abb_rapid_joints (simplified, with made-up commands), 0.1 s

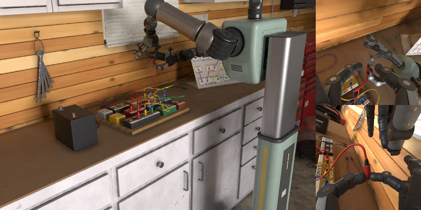R joints 60 37 -68 83 -17 12 118, 734 -6 238, 50 85 -17, 76 -33 56, 5, tips 0 -13 128, 23 78 145, 0 10 129, -23 89 140. L joints 119 18 -121 77 -38 18 -134, 736 7 310, 42 -41 -81, -49 -86 18, 24, tips 0 22 144, 23 -102 129, 0 -20 147, -23 -103 129. Torso joints 834. Base. Camera -686 1364 658, 67 -66 -33, -71 -71 -2
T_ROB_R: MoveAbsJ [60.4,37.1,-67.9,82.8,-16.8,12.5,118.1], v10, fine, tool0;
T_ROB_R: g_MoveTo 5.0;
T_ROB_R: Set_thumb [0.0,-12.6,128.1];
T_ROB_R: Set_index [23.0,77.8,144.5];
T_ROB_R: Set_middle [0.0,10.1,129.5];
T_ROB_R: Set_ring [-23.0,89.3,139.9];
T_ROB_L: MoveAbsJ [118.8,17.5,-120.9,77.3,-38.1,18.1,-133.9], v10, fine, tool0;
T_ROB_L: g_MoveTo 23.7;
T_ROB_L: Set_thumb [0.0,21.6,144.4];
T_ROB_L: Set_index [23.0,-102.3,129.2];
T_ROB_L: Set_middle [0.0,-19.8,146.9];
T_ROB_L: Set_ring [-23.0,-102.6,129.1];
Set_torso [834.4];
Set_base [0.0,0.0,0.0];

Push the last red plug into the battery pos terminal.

T_ROB_R: MoveAbsJ [60.4,37.0,-67.9,82.7,-16.8,12.5,118.1], v10, fine, tool0;
T_ROB_R: g_MoveTo 0.0;
T_ROB_R: Set_thumb [0.0,-5.5,124.8];
T_ROB_R: Set_index [23.0,77.5,144.6];
T_ROB_R: Set_middle [0.0,-3.7,119.5];
T_ROB_R: Set_ring [-23.0,89.9,139.6];
T_ROB_L: MoveAbsJ [118.5,17.7,-120.9,77.7,-37.9,17.6,-133.8], v20, fine, tool0;
T_ROB_L: Set_thumb [0.0,21.7,144.3];
T_ROB_L: Set_index [23.0,-102.0,129.3];
T_ROB_L: Set_ring [-23.0,-102.5,129.2];
Set_base [0.0,-0.2,0.0];
